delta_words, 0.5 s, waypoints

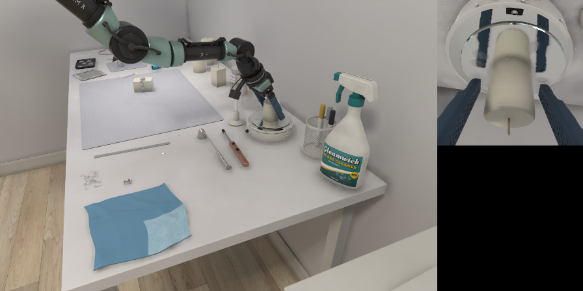R 158 444 908, 44 87 23, -46 0 89, 72. Camera 508, -2 53 85, 100 3 0

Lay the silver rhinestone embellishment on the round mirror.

R left 81 up 22 near 45 cw 2 close 3
